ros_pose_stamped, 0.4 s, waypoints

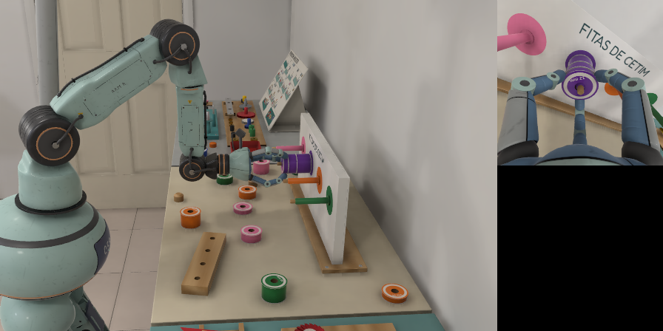R 565 163 150, 100 -1 -1, -1 -100 1, 51, tips 0 -33 146, 28 17 146, -30 17 146. Base. Camera 349 -1236 729, 8 92 -38, 100 -8 1
pose: {position: {x: 0.5648, y: 0.1634, z: 0.1500}, orientation: {x: 0.710, y: -0.001, z: 0.704, w: 0.004}}
gripper: {position: 0.0507}
thumb: {thumb_x: 0.0000, thumb_y: -0.0330, thumb_z: 0.1460}
index: {index_x: 0.0282, index_y: 0.0168, index_z: 0.1463}
middle: {middle_x: -0.0299, middle_y: 0.0165, middle_z: 0.1464}
base: {forward: 0.0000, left: 0.0000, turn_left: 0.000}

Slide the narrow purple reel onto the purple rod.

pose: {position: {x: 0.5642, y: 0.1634, z: 0.1499}, orientation: {x: 0.710, y: -0.001, z: 0.705, w: 0.004}}
gripper: {position: 0.0674}
thumb: {thumb_x: 0.0000, thumb_y: -0.0434, thumb_z: 0.1464}
index: {index_x: 0.0376, index_y: 0.0217, index_z: 0.1466}
middle: {middle_x: -0.0382, middle_y: 0.0215, middle_z: 0.1467}
